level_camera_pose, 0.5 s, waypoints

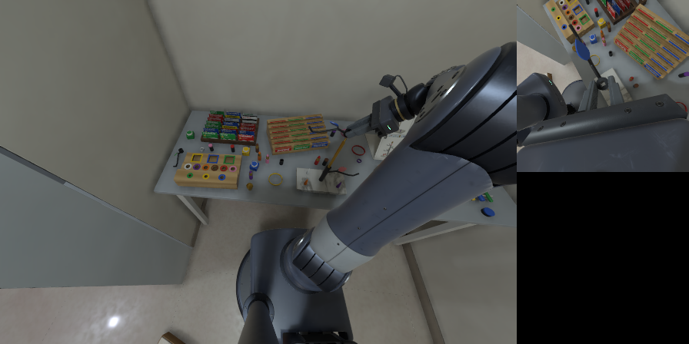R 301 399 414, -55 80 23, 38 0 93, 22. Base. Camera 742, 0 84 54, 100 0 0
R575600353445580523538500593022 B500500500

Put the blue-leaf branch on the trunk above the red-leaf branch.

R576634354444580523537499593016
